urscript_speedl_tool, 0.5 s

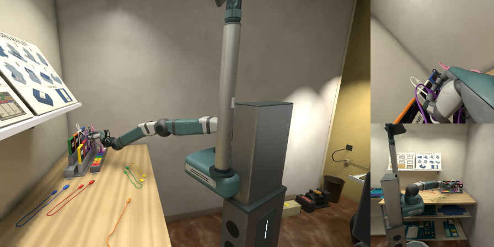R -629 328 1122, -97 -3 -23, -22 -11 97, 1, tips 20 36 106, 19 59 108, 6 45 62. Base. Camera 501, 1 20 98, 100 -3 0

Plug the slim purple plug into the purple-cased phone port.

speedl(in_tool([-0.008, 0.000, 0.001, 0.00, 0.00, 0.00]), a=5)
rq_move(255)
set_thumb([0.001, 0.007, -0.004])
set_index([0.002, -0.006, -0.004])
set_middle([0.000, 0.000, 0.000])
set_base([0.000, 0.000, 0.000])
